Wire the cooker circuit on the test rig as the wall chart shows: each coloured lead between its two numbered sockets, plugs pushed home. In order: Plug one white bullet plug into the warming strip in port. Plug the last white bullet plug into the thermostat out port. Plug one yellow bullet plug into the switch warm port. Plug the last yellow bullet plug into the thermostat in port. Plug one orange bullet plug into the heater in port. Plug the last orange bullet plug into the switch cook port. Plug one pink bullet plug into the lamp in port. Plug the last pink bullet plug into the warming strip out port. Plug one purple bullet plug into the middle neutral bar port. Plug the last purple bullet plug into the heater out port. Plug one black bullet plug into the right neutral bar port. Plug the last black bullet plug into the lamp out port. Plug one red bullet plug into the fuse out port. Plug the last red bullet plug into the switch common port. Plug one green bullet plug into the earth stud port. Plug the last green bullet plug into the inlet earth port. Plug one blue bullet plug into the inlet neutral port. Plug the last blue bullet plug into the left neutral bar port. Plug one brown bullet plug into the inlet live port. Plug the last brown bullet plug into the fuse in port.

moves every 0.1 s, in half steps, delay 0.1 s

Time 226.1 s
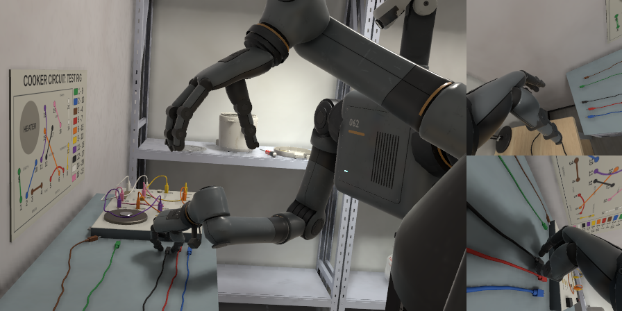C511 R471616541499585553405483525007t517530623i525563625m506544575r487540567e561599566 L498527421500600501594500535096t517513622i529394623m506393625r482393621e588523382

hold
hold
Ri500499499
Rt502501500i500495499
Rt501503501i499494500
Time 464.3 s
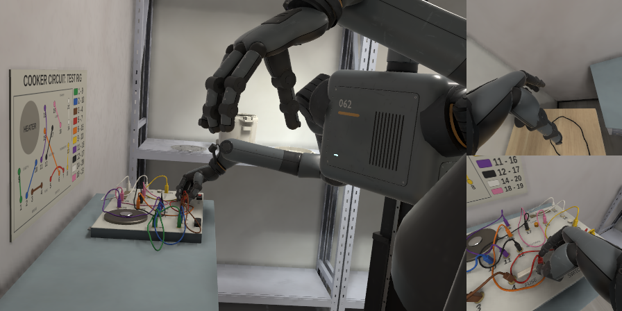C511 R473607624469578446425516565005t517531623i525562625m506544575r487540567e585566591 L510517395500600501584500554096t517513622i529394623m506393625r482393621e606512376

Rt500504500i499496500
Rt500499500i499496500
Ri499496500
Rt500501500i500499500
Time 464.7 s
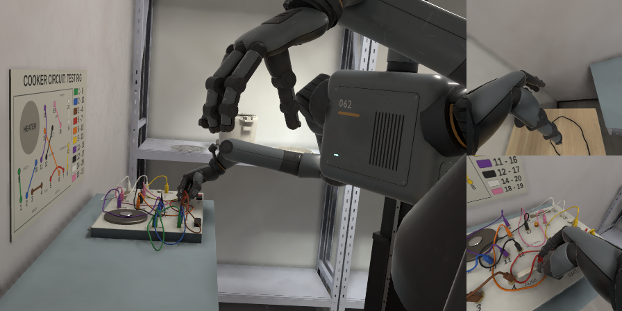C511 R473607624469578446425516565001t516533624i524558625m506544575r487540567e585566591 L510517395500600501584500554096t517513622i529394623m506393625r482393621e606512376

Rt501510498i499493497m500500499r500500499
Rt502515496i499489495m500500497r500500497
Rt501511497i499491496
Rt502511497i499490496m500500497r500500497
Rm500500497r500500497
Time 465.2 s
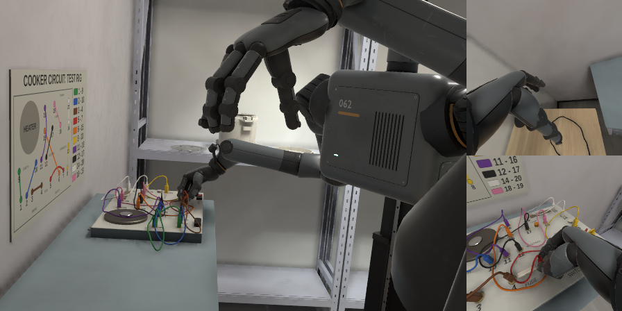C511 R473607624469578446425516565000t516535623i524556624m506544572r487540564e585566591 L510517395500600501584500554096t517513622i529394623m506393625r482393621e606512376

Rt502512496i499489496m500500497r500500497
Rm500500497r500500497
Rm500500497r500500497
Rt502513496i499488495m500500497
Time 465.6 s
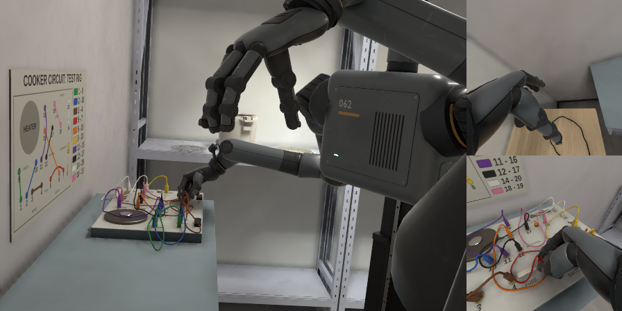C511 R473607624469578446425516565000t516535623i524556624m506544568r487540560e585566591 L510517395500600501584500554096t517513622i529394623m506393625r482393621e606512376

Ri499487495m500500497r500501498
R500500500500502500500t503514496m500500497
R500500500500512500500t503514495i499486494m500501498r500501499
R502498498500522500500t503515495r500501499
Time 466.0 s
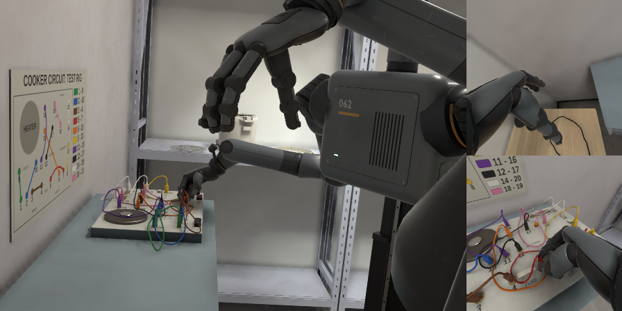C511 R473607624468578446427516566000t516535623i524556624m506544564r487541558e585566591 L510517395500600501584500554096t517513622i529394623m506393625r482393621e606512376

R504498498500530500500t504517494i499485493r500501499
R504500498500534500500t504518493i499483492r500501499
R504500496500536500500t505520493i499482491
R504500496500538500500i498481491
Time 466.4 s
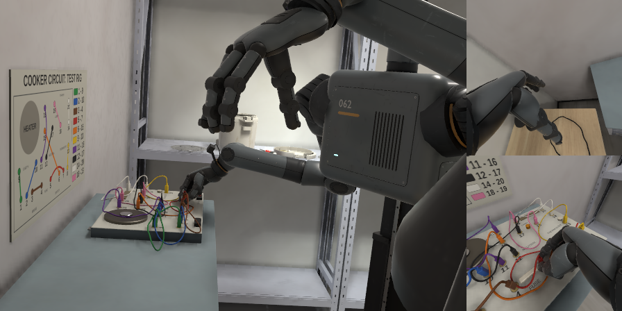C511 R473607624459578453441516579000t515536623i524556624m506545563r487542557e587570584 L510517395500600501584500554096t517513622i529394623m506393625r482393621e606512376

R502500498500534500500t506520492i498480490
R502500498502530500500t506521492i498479490
R502500498502520500500
R500500500500510500500t507521492
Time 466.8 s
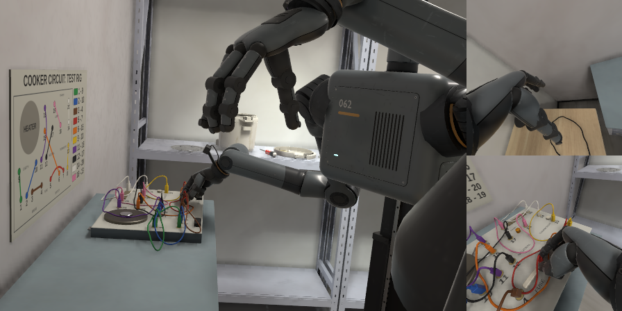C511 R473607624448578465463516591000t514537623i524556624m506545563r486543556e586577574 L510517395500600501584500554096t517513622i529394623m506393625r482393621e606512376

R500500500500504500500
hold
hold
hold
R500500500500514502500
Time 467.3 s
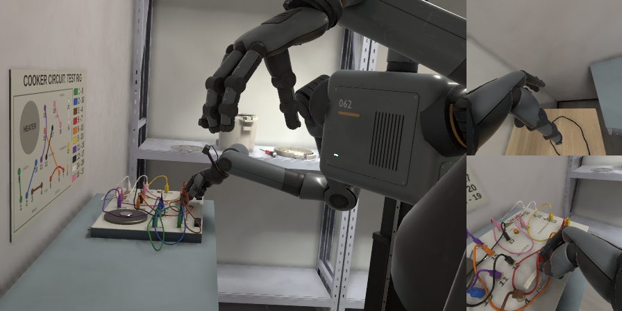C511 R474607624447578468467516593000t514537623i524556624m506545563r486543556e586578572 L510517395500600501584500554096t517513622i529394623m506393625r482393621e606512376

R502500498500528502500
R502500496500532500500e481522459
R500500496500532498500e486514473
R502500496500532500500e491508483
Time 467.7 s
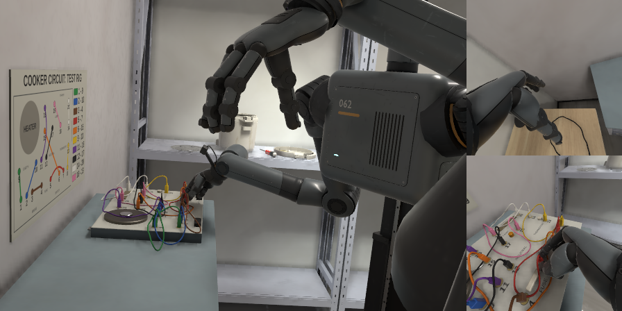C511 R474607623442578475480516597000t515536623i524556624m506545563r486543556e583582565 L510517395500600501584500554096t517513622i529394623m506393625r482393621e606512376

R502500498502532500500e495506490
R500500496502532500500e492504495
R500500496500532500500t505522491e490504499
R500500496500532500500e488504503
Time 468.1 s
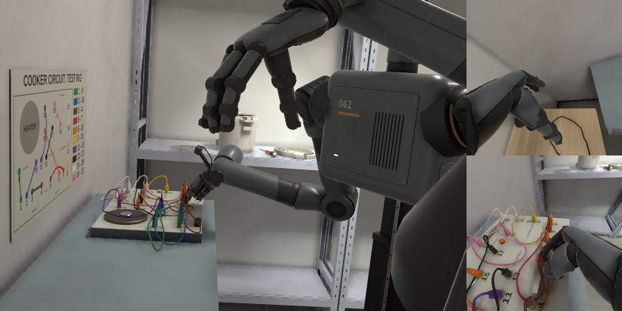C511 R474607623438578491506516599000t515537623i524556624m506545563r486543556e582583563 L510517395500600501584500554096t517513622i529394623m506393625r482393621e606512376

R500500498500532500500e485502507
R500500498500532500500e483502511
R500500498500532500500e481502513
R500500498500532500500e479502516
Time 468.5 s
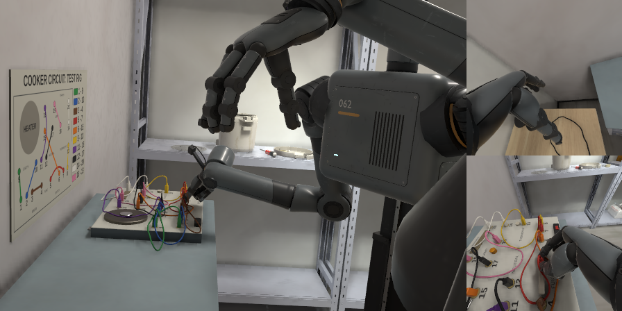C511 R474607622438578506530516594000t513537622i524556625m506545563r486543556e579584564 L510517395500600501584500554096t517513622i529394623m506393625r482393621e606512376

R500500496500530498500e477500518
R500500498500528498500e476500520
R500500498500526500500e478498522
R500500500500518500500e486496521
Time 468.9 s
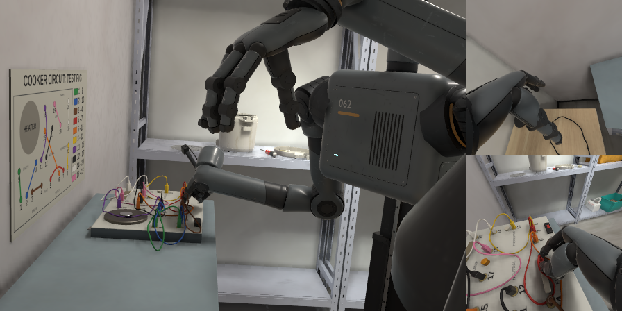C511 R474607622441578520550516585000t513538622i524556625m506545563r486543556e574584567 L510517395500600501584500554096t517513622i529394623m506393625r482393621e606512376

Re495494520
R502500500500504498500e501492518
Re503492516
hold
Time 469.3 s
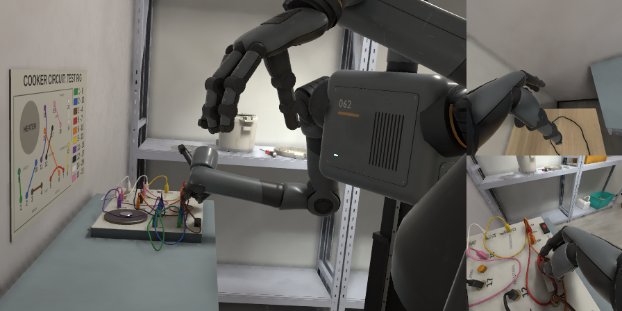C511 R474607622443578525558516580000t513538622i524556625m506545563r486543556e572583571 L510517395500600501584500554096t517513622i529394623m506393625r482393621e606512376

R502500502
hold
hold
Rt506519493i498481491m500500501r500500501
Rt505509498i499491496m500499505r500499504e505494512
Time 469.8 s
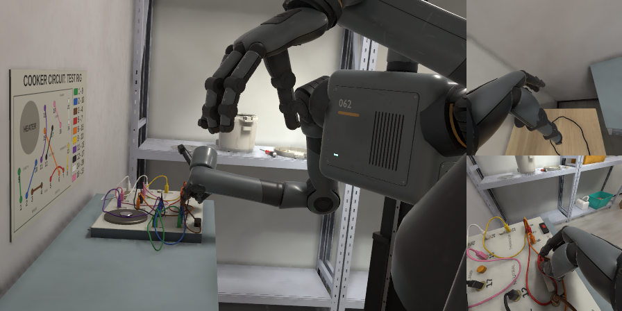C511 R474607622443578526558516580000t513538622i524556625m506545564r486543556e572582573 L510517395500600501584500554096t517513622i529394623m506393625r482393621e606512376

Rt504497500i500502499m500498508r500499505
Rt504493501i501507500m500500506r500497507
Rt503493501m500500506r500499507
Rt502495501i500505501m500500504
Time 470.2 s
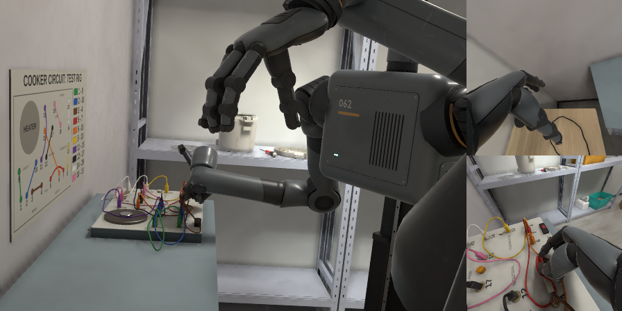C511 R474607622444578526558516580004t516532623i525560624m506544571r487540563e573581574 L510517395500600501584500554096t517513622i529394623m506393625r482393621e606512376

Rt502497500i500501500m500500503e503496508
Rt501500500e505492516
R500496500t499501500
R500490500
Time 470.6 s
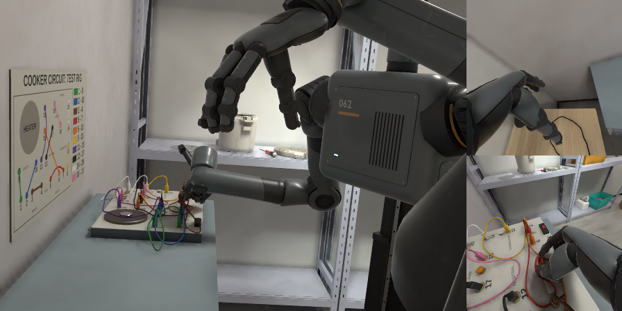C511 R474607622444578526558516580008t518529624i525562624m506544575r487541567e573581576 L510517395500600501584500553096t517513622i529394623m506393625r482393621e606512376

R500484500
R500478498
R500480498
hold
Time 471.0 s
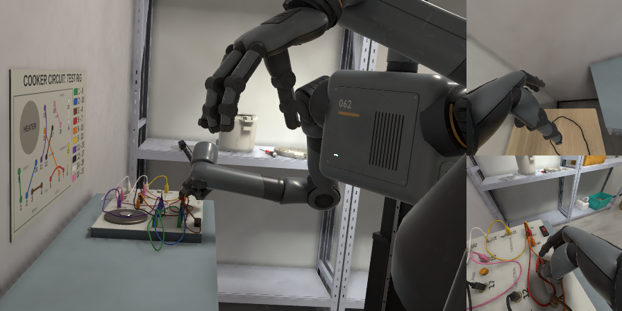C511 R474603622444579525558516580007t516530624i525562624m506544575r487541567e573580576 L510517395500600501584500554096t517513622i529394623m506393625r482393621e606512376

hold
Rt501500500
hold
hold
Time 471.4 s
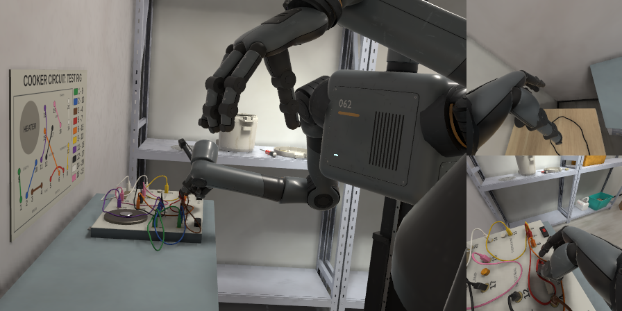C511 R474603622444579525558516580006t517530624i525562624m506544575r487541567e573580577 L510517395500600501584500554096t517513622i529394623m506393625r482393621e606512376

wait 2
R500486502500498500500e503494510
R500472502500494500500
R500468502500488500500
R502472502500480500500
